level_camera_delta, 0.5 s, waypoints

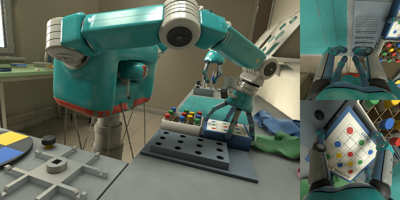R 269 200 577, -27 96 9, 32 0 95, 126, tips 0 -76 122, 68 0 123, 0 69 124, -82 0 119. L 273 73 811, -2 100 0, 47 1 -88, 21, tips 0 17 123, 17 0 123, 0 -17 123, -17 0 123. Base. Camera 250, 2 22 98, 100 -8 0

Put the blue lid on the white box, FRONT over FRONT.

R498420502500500500490t500505502i500500500m500491502r500500500 L500500500500500500499t500500500i500500500m500500500r500500500 B500500500
